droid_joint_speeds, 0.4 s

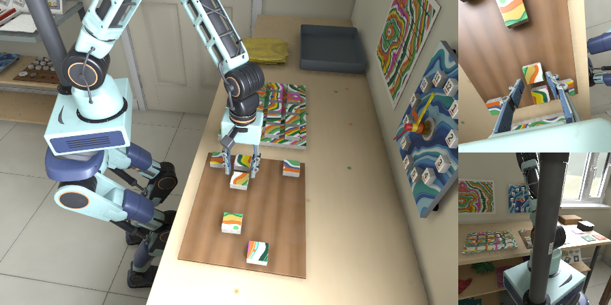R joints 5 34 -38 109 28 47 -127, 407 -264 60, 0 1 -100, -93 36 1, 58. Torso joints 298. Camera 270 -843 712, 13 70 -70, 98 -18 -1

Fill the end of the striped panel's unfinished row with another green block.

[0.06, 0.02, 0.01, -0.01, 0.01, 0.00, -0.05, 0.58, 0.000]
